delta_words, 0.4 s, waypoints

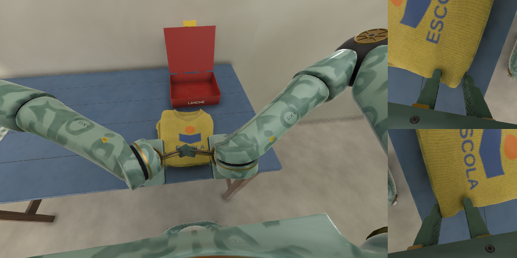R 59 438 199, -10 92 39, -10 -40 91, 33. L -101 439 185, 2 91 41, 10 40 -91, 33. Base. Head -7 54. Camera 509, 0 81 58, 100 0 0

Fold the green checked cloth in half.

R up 20 near 5 tipaway 0 open 3 L up 20 near 5 tipaway 0 open 3 B500499500 E500499
